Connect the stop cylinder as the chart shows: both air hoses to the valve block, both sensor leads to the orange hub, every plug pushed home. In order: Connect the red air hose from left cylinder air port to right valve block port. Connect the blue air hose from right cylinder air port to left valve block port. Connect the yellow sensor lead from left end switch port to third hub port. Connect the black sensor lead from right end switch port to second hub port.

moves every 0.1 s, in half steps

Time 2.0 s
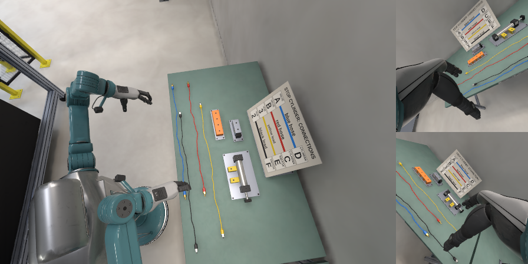C568 R469665260500600500594500535096t515488623i521606624m504606625e455639181 L424673352500600500406500465096t515512623i521394624m504394625e351673365

hold
B501503499
B505510496
B511519492
B517529488
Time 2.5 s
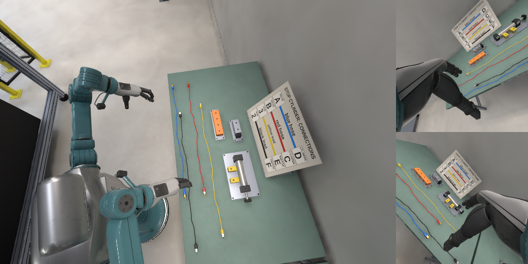C568 R470665264500600500594500533096t515488623i521606624m504606625e455639185 L427673357500600500406500467096t515512623i521394624m504394625e353673369

B521537485
B525544482
B529550479
B531554477
B532556476
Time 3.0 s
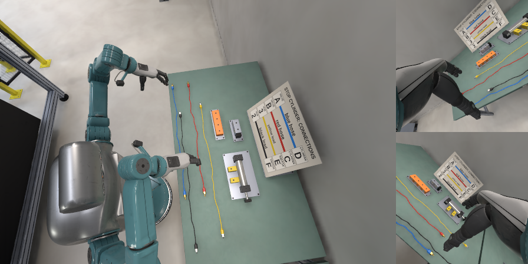C568 R478665286500600500597500526096t515488623i521606624m504606625e457639206 L442673382500600500403500474096t515512623i521394624m504394625e369673398

B533556476
B532555477
B530553478
B528549479
B525543482
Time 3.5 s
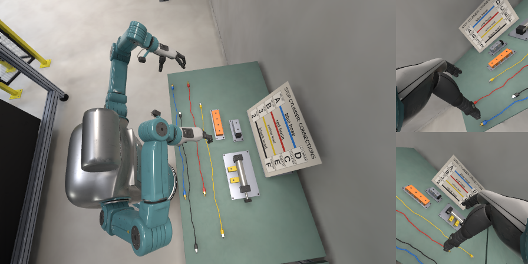C568 R488665306500600500598500518096t515488623i521606624m504606625e462639231 L460673406500600500402500482096t515512623i521394624m504394625e390673430

B521535485
B516527488
B510519492
B505510496
hold
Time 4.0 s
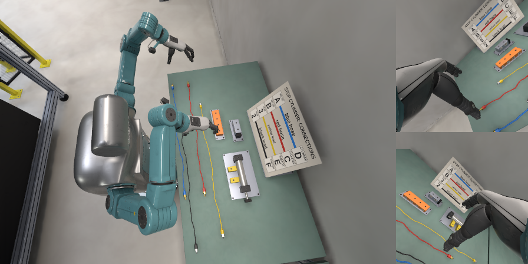C568 R494665317500600500599500514096t515488623i521606624m504606625e465639243 L470673417500600500401500486096t515512623i521394624m504394625e401673444

hold
hold
hold
hold
hold
hold
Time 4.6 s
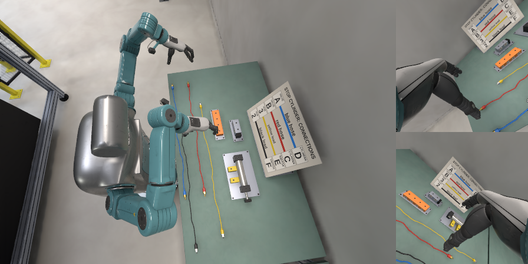C568 R494665316500600500599500514096t515488623i521606624m504606625e465639243 L470673416500600500401500486096t515512623i521394624m504394625e401673443

R500502500e500494497 L500502500e493494501
Re499488496 Le490490501
Re499486496 Le489488502
Re500484494 Le489488502
R503502500e500482494 Le486484502
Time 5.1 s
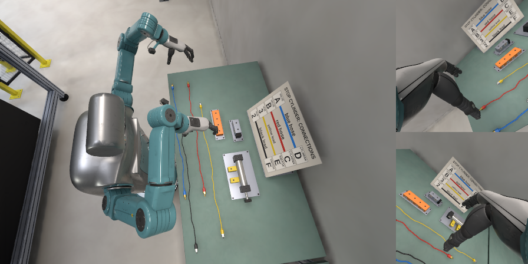C568 R494666316500600500599500514096t515488623i521606624m504606625e464636242 L470673416500600500401500486096t515512623i521394624m504394625e399671444

Re500478494 L500502500e483482502
R500502500e500478494 Le481480503
R500502500e497474494 Le480478502
Re497474494 Le480476502
Re499474496 Le480474502
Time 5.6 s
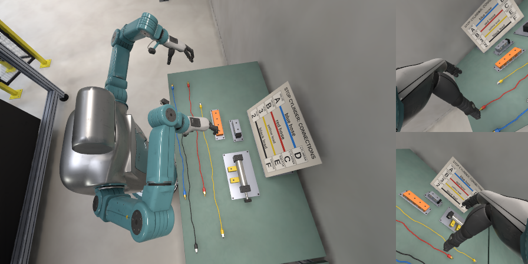C568 R494666316500600500599500514096t515488623i521606624m504606625e464630240 L470673416500600500401500486096t515512623i521394624m504394625e394665444

Re499474496 Le480474502
Re499474496 Le482474501
Re500474497 Le482474501
Re500474497 Le482472501
Re500474497 Le482472501
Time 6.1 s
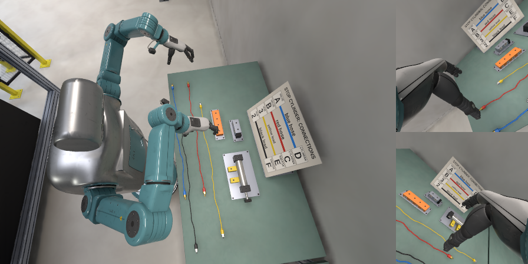C568 R494666316500600500599500514096t515488623i521606624m504606625e464623239 L470673416500600500401500486096t515512623i521394624m504394625e389658445

Re500474497 Le484472501
R500500500e499472499 Le484470501
Re500472500 Le484470501
Re500472500 L500498500e484468501
R500498500e500474500 Le486466499
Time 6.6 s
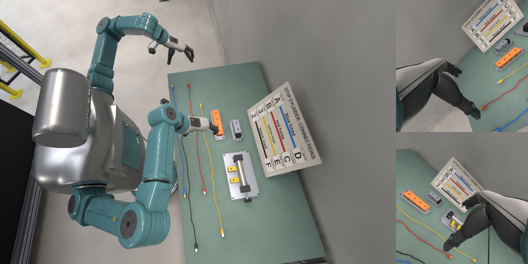C568 R494666316500600500599500514096t515488623i521606624m504606625e464615239 L470673416499600500401499486096t515512623i521394624m504394625e385650445

Re500478500 Le489472500
Re501484501 Le492480500
Re500488500 Le494484500
Re500490500 L500498500e494488500
L500496500e497490500
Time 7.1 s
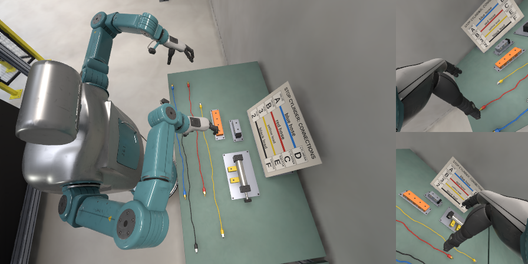C568 R494666316500600500599500514096t515488623i521606624m504606625e464611239 L470673416500600500401500486096t515512623i521394624m504394625e383644445

hold
hold
hold
hold
hold
R499498499 Li499500500m500508500
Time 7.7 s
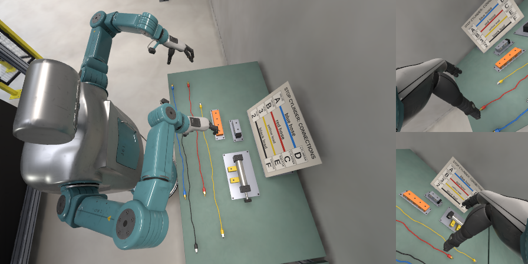C568 R494666316500600500599500514096t515488623i521606624m504606625e464611239 L470673416500600500401500486096t515512623i521394624m504394625e382643445

Li497500500m500530494
L500500500i495500500m501553474
Li495500500m502552453
Lm501531457
hold
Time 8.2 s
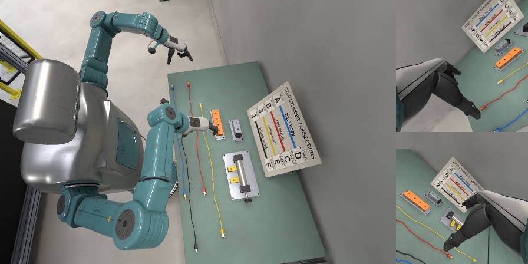C568 R494665316500600500599500514096t515488623i521606624m504606625e464611239 L470673416500600500401500486072t515512623i515395624m506456579e382643445

hold
Lm500501497
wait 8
Ri499500500m500495500
Ri497500500m500471496
Ri495500500m501446477
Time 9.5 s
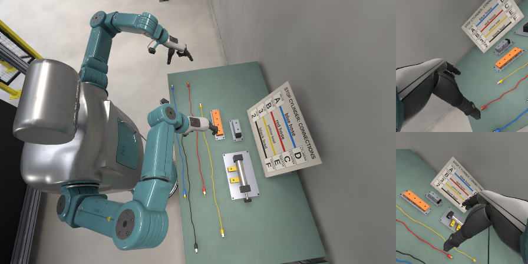C568 R494665316500600500599500514096t515488623i520606624m504597625e464611239 L470673416500600500401500486072t515512623i515395624m506457574e382643445

Ri495500500m502447460
Rm502468455
Rm501489470
hold
Rm500499496
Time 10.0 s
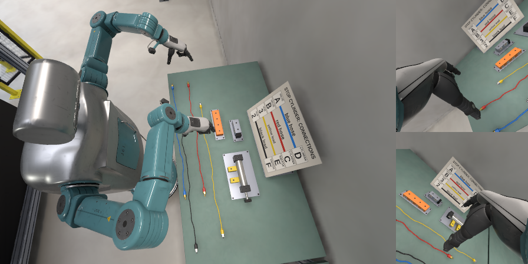C568 R494665316500600500599500514072t515488623i515605624m506544575e464611239 L470673416500600500401500486072t515512623i515395624m506457574e382643445

hold
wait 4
R498502504503500503500
R492508512508500506500
R486514521514500512500
R479520530520502519500
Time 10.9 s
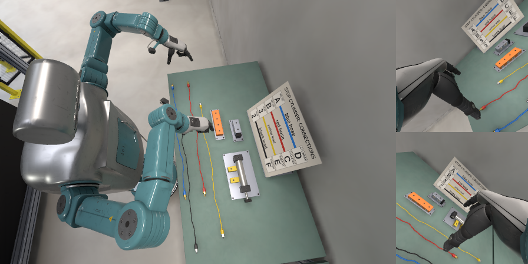C568 R493667318497600504599502514072t515488623i515605624m506544574e465612239 L470673416500600500401500486072t515512623i515395624m506457574e382643445

R471522540529504525500e511522498
R465524548534504531500e514530495
R457520556541506538500e516536494
R451516562546510547500e519546494
R449506566550514554500e519552491
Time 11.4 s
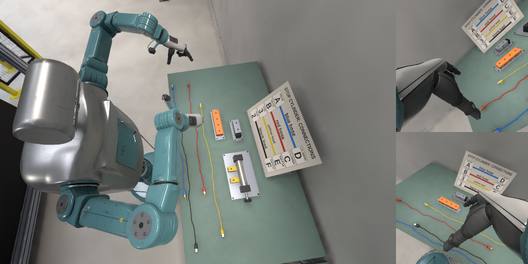C568 R481672333466587537594530514072t515488623i515605624m506544574e469621238 L470673416500600500401500486072t515512623i515395624m506457574e382643445

R449494569556520560500e519560494
R452480569559524570500e517568489
R462462565562528579500e515572486
R479446557563532586500e511576482
R500436547566536595500e508584488
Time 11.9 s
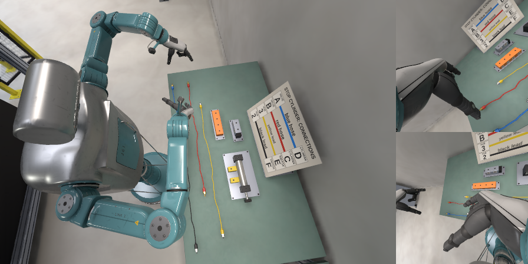C568 R469664351443531576567571522072t515488623i515605624m506544574e473638236 L470673416500600500401500486072t515512623i515395624m506457574e382643445

R526430531565542603500
R556432511566544610500
R582438492566544613500
R600448476568544606500
R599450463569542589500
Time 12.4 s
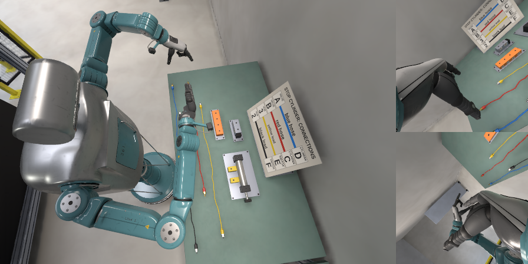C568 R487642354501437578496578563072t515488623i515605624m506544574e472661232 L470673416500600500401500486072t515512623i515395624m506457574e382643445

R585444457569538567500
R569436450569538545500
R555432441570540531500e490552528
R547436427570544528500e492546532
R542450413570544528500e489546535
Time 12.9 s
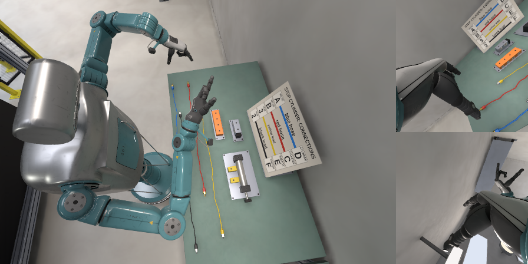C568 R506626340549417527498529596072t515488623i515605624m506544574e469676236 L470673416500600500401500486072t515512623i515395624m506457574e382643445

R541470400568544530500e484548536
R536490388567546531500e483546538
R530514382565546535500e482546536
R522536379564546537500e479544536
R512556380561546539500e479542536
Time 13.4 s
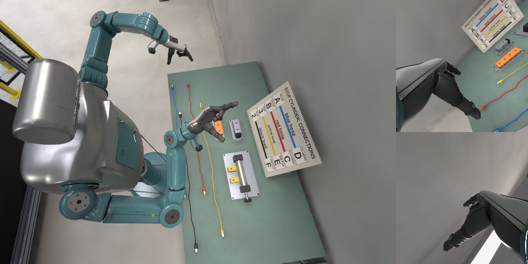C568 R518626305569446451541473587072t515488623i515605624m506544574e464688244 L470673416500600500401500486072t515512623i515395624m506457574e382643445

R499572387559546541500e477540537
R489590396559546543500e474538537
R480612404558544548500e469540534
R475648414561540555500e458550525
R477674431560528556500e444560513
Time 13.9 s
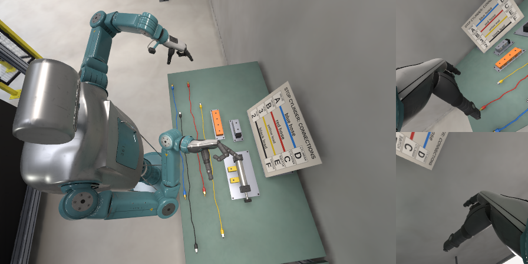C568 R515657277551511415582465544072t515488623i515605624m506544574e456699251 L470673416500600500401500486072t515512623i515395624m506457574e382643445

R482672454552516550500e436560499
R484656471545508540500e437554490
R482640478541504533500e440548485
R478628482537504528500e441542483
R472614485532506525500e444534484
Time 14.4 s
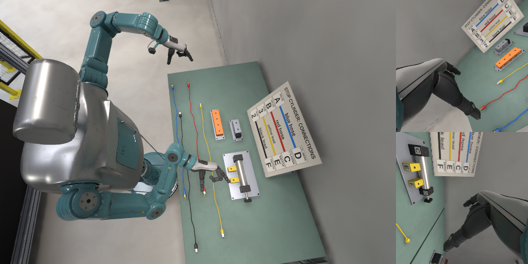C568 R509699268531560426595484527072t515488623i515605624m506544574e439713248 L470673416500600500401500486072t515512623i515395624m506457574e382644445

R468598486529508522500e448526485
R468584486526508519500e454522488
R471572489522508518500e461518490
R473558492516508515500e468514492
R476544492514506512500e473510492
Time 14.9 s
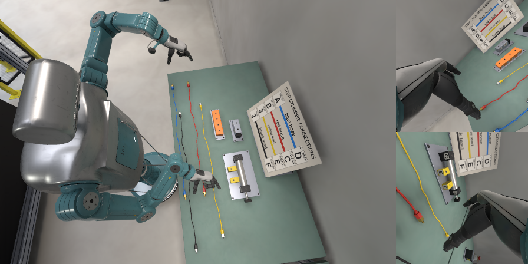C568 R501720266515577438598496518072t515488623i515605624m506544574e428719245 L470673416500600500401500486072t515512623i515395624m506457574e382643445

R482532495511504509500e480506494
R489520497507504505500
R496508498
hold
hold
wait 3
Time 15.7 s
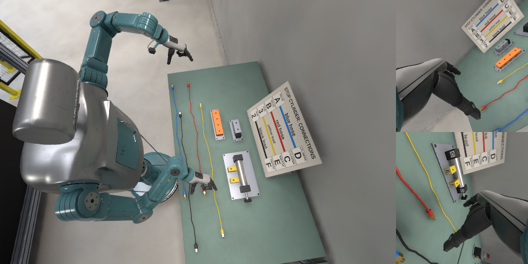C568 R498726265509582443599500515072t515488623i515605624m506544574e425720244 L470673416500600500401500486072t515512623i515395624m506457574e382643445

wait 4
R500504500t500501501i500494502 L500510503503500500500t500498501i500506502
R500508500t500507502i500487502 L501522507506500500500t500493502i500513502
R500512500t500511501i500484498 L502536511510500502500t500488501i500516498
R500512500t500512501i500488496 L502544514513500502500t500488501i500512496
R500514500t500510499i500491489 L502554517513500502500t500490500i500509489
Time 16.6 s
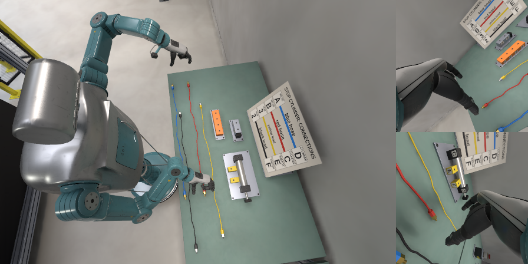C568 R498729265508582443599500515053t515498625i515588623m506544574e424720243 L470680419499600506401500486053t515502625i515412623m506457574e382645445

R500514500t500508495i501489484 L502560520515500502500i500511484
R500516500t500510489i501489487 L502566523518500502500t500498497i501511487
R500518500t501512484i501490493 L503568521518500502500t500495493i501510493
R499520499t501510486i501490498 L503570521518500502500t500490486i501510499
R500520500t501511492i501495500 L502570523518500502500t501489484i501505500
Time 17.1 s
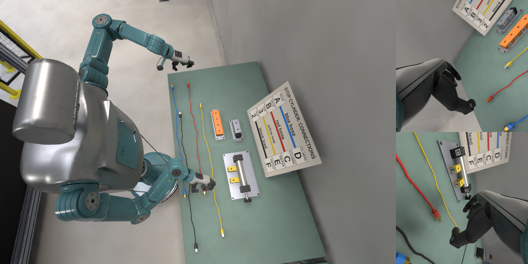C568 R498732265508582443599500514030t516514612i516574608m506544574e421721243 L471695424497598520401499486037t515493621i516426608m506457574e383647445

R500522500t501510497i501496500 L502568523518500502500t501490488i501504500
R500524500t500504499i501497499 L502568523518500502500t501491494
R500522500t500505498i501490496m500500498e498500489 L503568521517500501500t501491498
R500522500t500500499i500499500m501500500e502498485 L503570521517500501500t500498499i500503499
R501520499t500503500m500500501 L503570521520500501500t500494498i501510496m501500498
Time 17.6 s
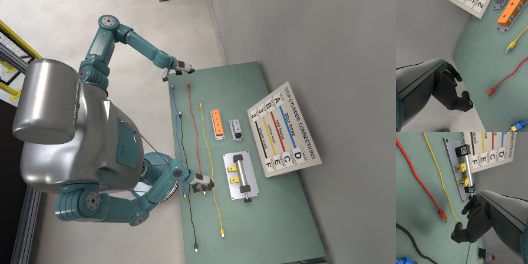C568 R498739265508582443599500514014t517524606i518563606m506543573e420721240 L471715432494593537401500486017t517477607i517432608m506457574e388648445

R500518500t500505499i500498500m500500499 L503570521521500502500t500499500i499500500m500499500e534516496
R500518500t500501501i499502501m499500500 L502570520518500502500t501497500i500498501
R500516500t501500500 L502570520515500502500
R500514500m500500501 L502568517513500502500m500500501
R499512499i500501500 L502566514510500502500e530528491
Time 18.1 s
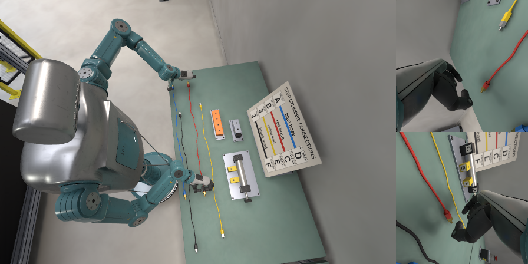C568 R498743265508582443599500515014t517526606i517567608m506543574e419721240 L472734438492585551401500486015t517474606i518433608m506456574e399653443

R500512500 L501558513508500500500
R500510500 L501548510507500499500
R500508500 L501536507506500500500
R500506500 L501526504
R500504500 L500514503503500500500
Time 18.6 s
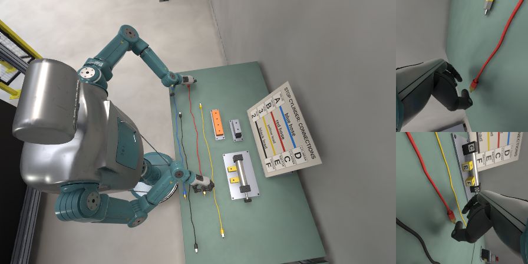C568 R498746265509582443599500514014t518526606i517567608m506543574e418721240 L472745440491582556401500485014t517474606i518433608m506456574e404659441

hold
hold
hold
R500514500 L499512499
R499526499 L499526499
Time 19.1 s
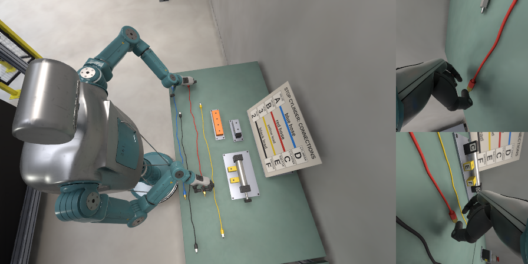C568 R498748265508582443599500515014t518526606i517567608m506543574e418721240 L472748440492582557401500485014t517474606i518433608m506456574e405659441

R499528499 L499530499
R500522500 L499524499
R500522500 L500522500
R500520500 L500520500
R500512500 L500512500
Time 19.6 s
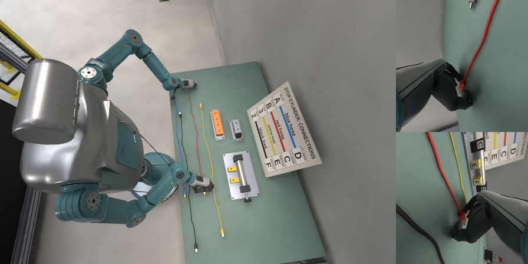C568 R498753264509582443599499514014t517526606i517567607m506543574e416722239 L472753440492582557401500485014t517474606i518433607m506456574e408663439

hold
Rt500500501
Ri500501501 Li500499500
Rt500502501i500498501 Lt500497500i500502500
Rt500505501i500496501 Lt500495500i500504500
Ri501495500
Rt501504500i501495500 Li501504500
